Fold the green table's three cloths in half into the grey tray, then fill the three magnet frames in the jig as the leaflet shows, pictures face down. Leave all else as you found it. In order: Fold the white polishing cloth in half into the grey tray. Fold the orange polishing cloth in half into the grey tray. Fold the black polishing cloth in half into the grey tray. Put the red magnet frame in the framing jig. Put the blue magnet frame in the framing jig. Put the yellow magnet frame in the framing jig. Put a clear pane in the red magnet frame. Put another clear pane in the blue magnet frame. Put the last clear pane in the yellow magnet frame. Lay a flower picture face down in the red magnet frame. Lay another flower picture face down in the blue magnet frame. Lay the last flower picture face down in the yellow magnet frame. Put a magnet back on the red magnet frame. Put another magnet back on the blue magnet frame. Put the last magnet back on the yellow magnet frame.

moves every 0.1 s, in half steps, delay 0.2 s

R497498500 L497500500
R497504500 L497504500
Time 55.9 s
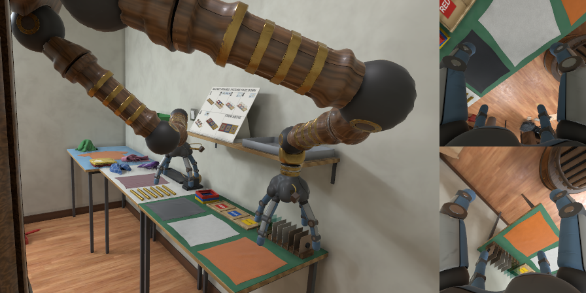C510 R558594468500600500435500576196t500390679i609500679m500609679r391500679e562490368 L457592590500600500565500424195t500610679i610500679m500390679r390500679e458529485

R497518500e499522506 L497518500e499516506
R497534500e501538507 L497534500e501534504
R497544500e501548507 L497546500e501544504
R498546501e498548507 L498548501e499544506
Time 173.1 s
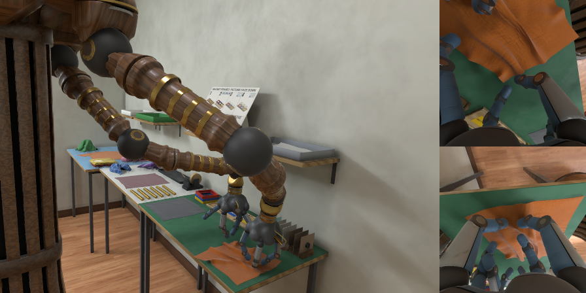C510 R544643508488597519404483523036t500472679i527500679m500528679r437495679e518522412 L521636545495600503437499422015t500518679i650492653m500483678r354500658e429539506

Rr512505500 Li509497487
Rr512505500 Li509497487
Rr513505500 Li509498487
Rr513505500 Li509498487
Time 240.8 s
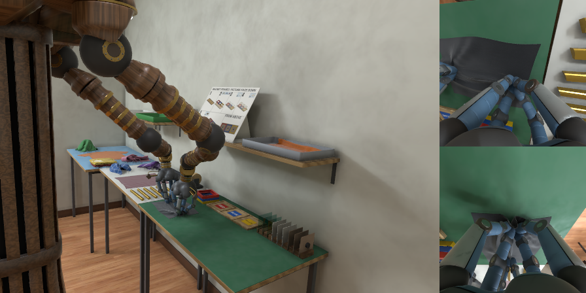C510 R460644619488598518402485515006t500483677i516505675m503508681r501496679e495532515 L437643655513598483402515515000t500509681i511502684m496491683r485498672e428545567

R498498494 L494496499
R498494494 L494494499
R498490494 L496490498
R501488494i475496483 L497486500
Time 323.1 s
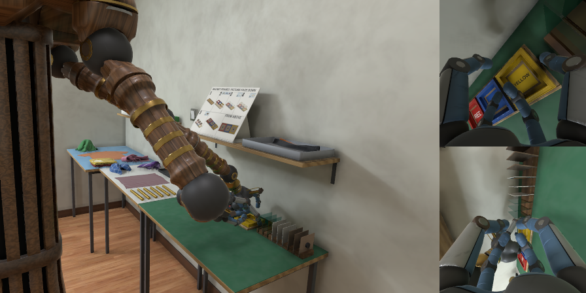C510 R532611547576538553437565543028t500476679i524500679m500524678r476500679e496550413 L544639603539583539559510420117t500585679i570500679m500448684r513500656e448519524

Lt500499500m500497499
Lm500497499
Lm500497499
Lm500497499
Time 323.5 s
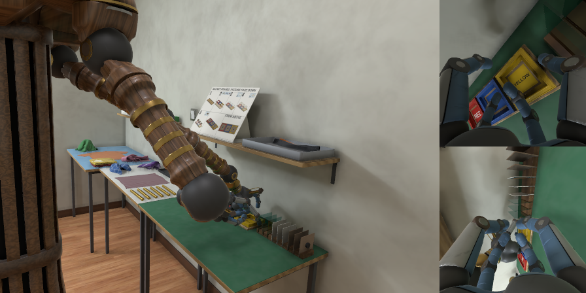C510 R532611547576538553437565543028t500476679i524500679m500524678r476500679e496550413 L544639603539583539559510420118t500583679i570500679m500445682r513500656e448519524

Lm500497499
Lm500497499
Lm500497499
L493498501m500497499
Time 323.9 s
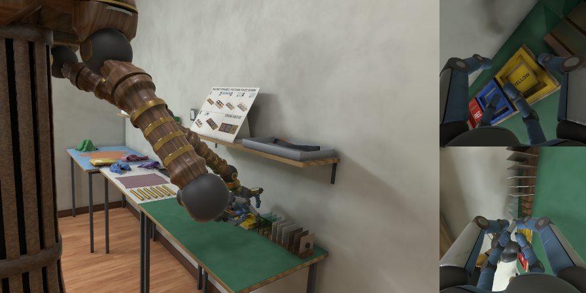C510 R532611547576538553437565543028t500476679i524500679m500524678r476500679e496550413 L544639603539583539559510420121t500583679i570500679m500442681r513500656e448519524

L491498502m500498499
L492496503m500499499
L492496503m500501499
L491498505
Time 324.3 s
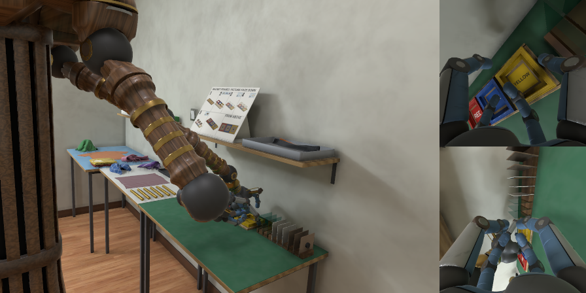C510 R532611547576538554437565543028t500476679i524500679m500524678r476500679e496550413 L543639603539583539559510420124t500583679i570500679m500439680r513500656e448519524

L491498505
L492498503
L494496502
L494496502
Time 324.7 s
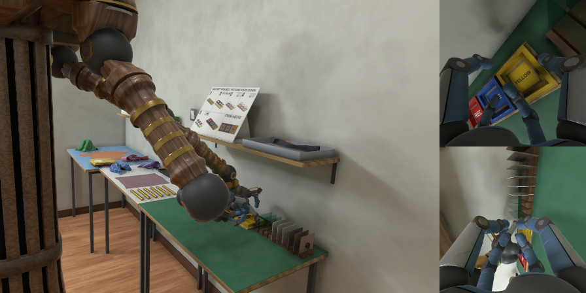C510 R532611547576538553437565543028t500476679i524500679m500524678r476500679e496550413 L543639604539583539559510420123t500583679i570500679m500440679r513500656e448519524

hold
hold
L496498501
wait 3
Rt500505500i495500500m500496500r505500500 L491486502
L484474502e509474488
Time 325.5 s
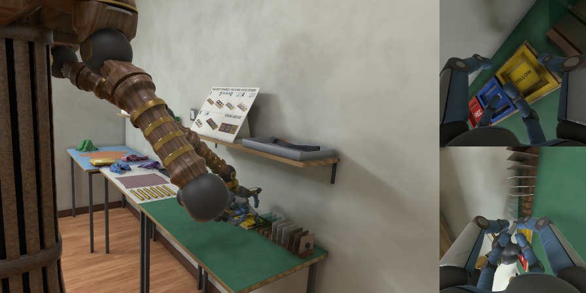C510 R532611547576538553437565543028t500476679i524500679m500524678r476500679e496550413 L542639604539583539559510420123t500583679i570500679m500440679r513500656e448519524

Rm500495500 L471464502e513460477
R498498501t500504498i494500497m500494497r506500497 L456458506
R500498503t500501500i499500500m500498500r501500500 L436460509
R502498503t500500501m500500501 L421462513
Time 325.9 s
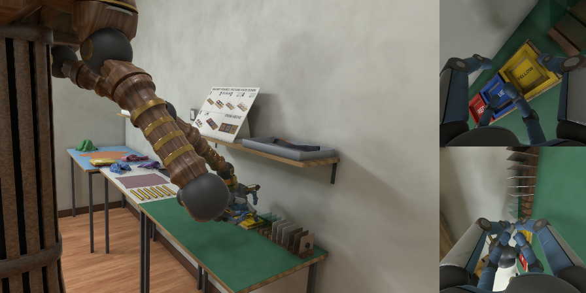C510 R532612547576538553437565543019t500481679i519500679m500520679r481500679e496550413 L538634604539583539559510420123t500583679i570500679m500440679r513500656e450510518

R502498503 L414468516
R502498506t500499500 L413472519
R502498509499502498500 L413474522500496503500
R502498509 L417474527498496501500
